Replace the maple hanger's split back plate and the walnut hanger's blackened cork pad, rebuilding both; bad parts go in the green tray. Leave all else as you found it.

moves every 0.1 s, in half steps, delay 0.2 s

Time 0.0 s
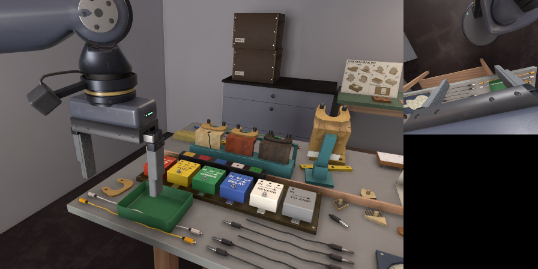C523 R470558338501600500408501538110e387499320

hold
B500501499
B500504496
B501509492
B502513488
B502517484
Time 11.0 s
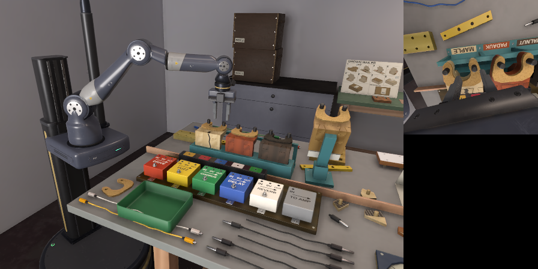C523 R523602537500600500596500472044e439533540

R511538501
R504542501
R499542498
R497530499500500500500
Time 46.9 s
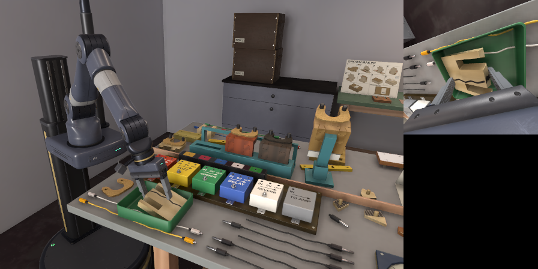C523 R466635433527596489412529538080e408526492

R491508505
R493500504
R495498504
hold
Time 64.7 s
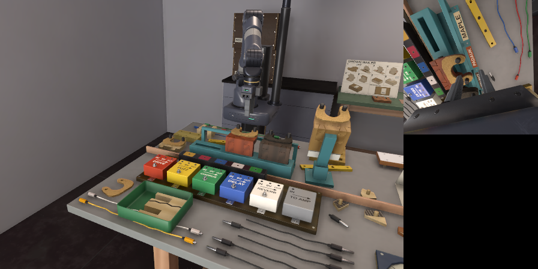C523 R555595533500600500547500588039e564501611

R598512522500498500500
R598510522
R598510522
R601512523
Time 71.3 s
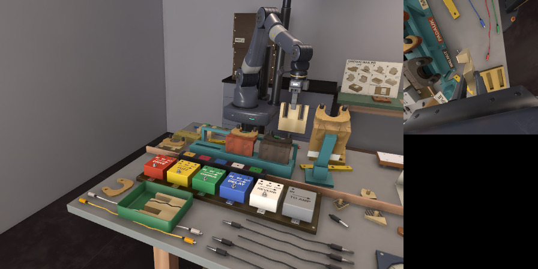C523 R599589541500600500544500590020e579499617

R403466480
R401466481
R401464481
R399466481
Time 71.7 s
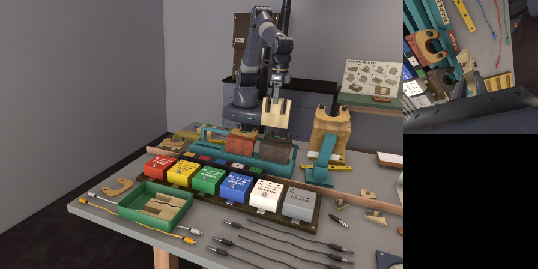C523 R574581536500600500544499590020e569497617

R399470481
R399478481
R399488481
R396494480
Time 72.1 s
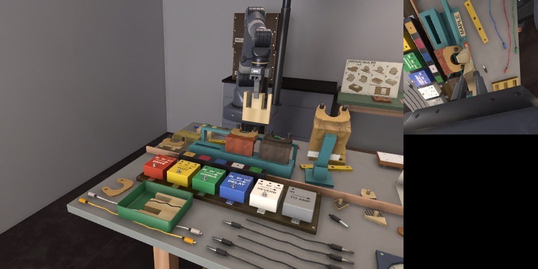C523 R552575531500600501544499590020e562499614

R394498481
R397502482
R399506481
R399514481
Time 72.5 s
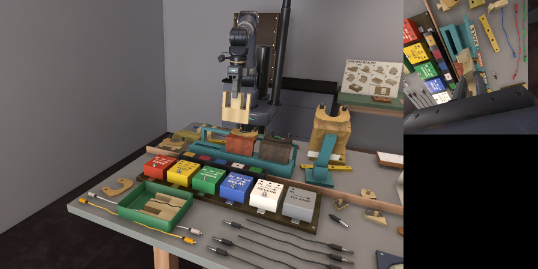C523 R529575527500600501544499590020e552505607

R408524483
R430546488
R456564494
R478570499
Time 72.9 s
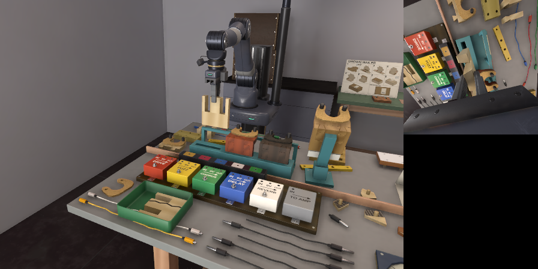C523 R511580523500600501544499590020e544511602

R492564503
R499546503
R501528502499500498500
R501512502
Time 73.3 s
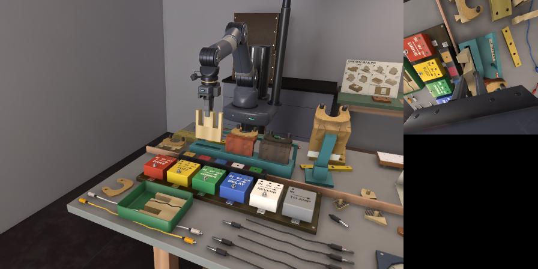C523 R507595522500600501544499590020e540516598

hold
hold
hold
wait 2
R501496504
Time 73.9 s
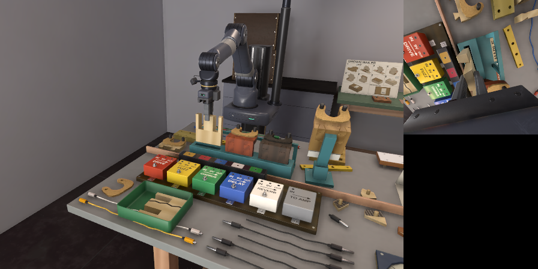C523 R507597522501600500544499590020e540517597

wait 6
R501500502
R499504504
R497508505
R497508505
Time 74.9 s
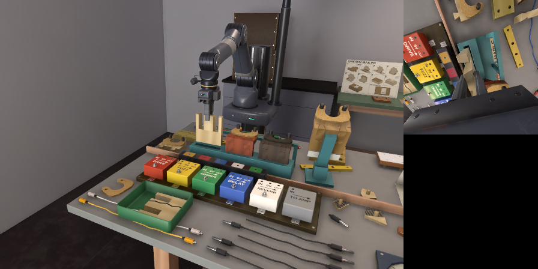C523 R507598523501600500544499590020e540517597

R497508505
R497508505
R497508505
R497508505
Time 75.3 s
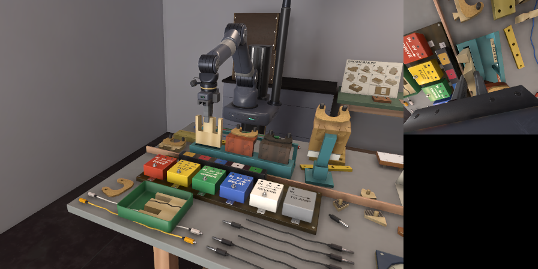C523 R506600523501600500544499590020e539517597

R499508504
R501508502
R501508502
hold
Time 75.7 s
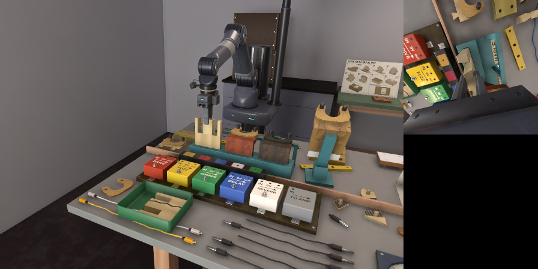C523 R506603523501600501544499590020e539518597

hold
hold
R499508503
R499520503
R501534502
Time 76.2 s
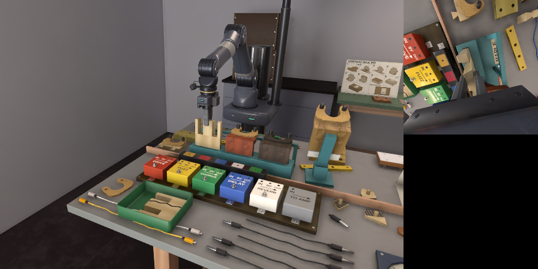C523 R506603523501600500544499590020e539518597

R501540502
R501540502
R499536503
R501526502
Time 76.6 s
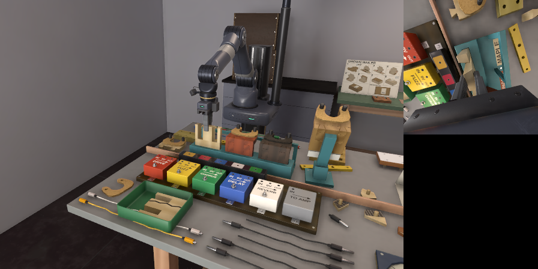C523 R506612523501600501544499590020e538521594

R501514502
hold
hold
R499502503498500501510
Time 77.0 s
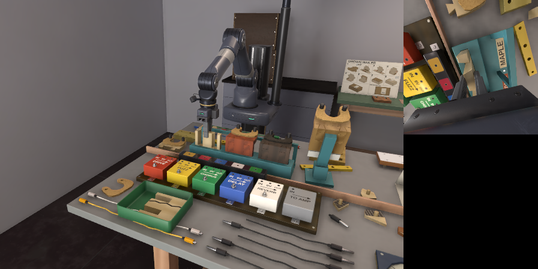C523 R506617523501600501544499590020e538522593

hold
hold
hold
hold
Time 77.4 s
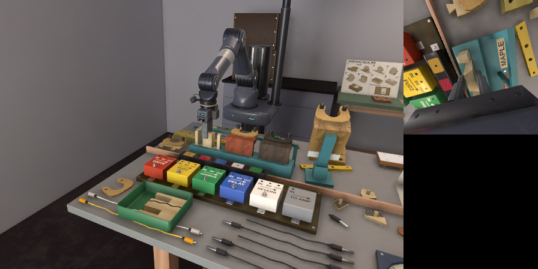C523 R506617523500600500544500590030e538522593

hold
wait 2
R501484502
R501468504
R499456511
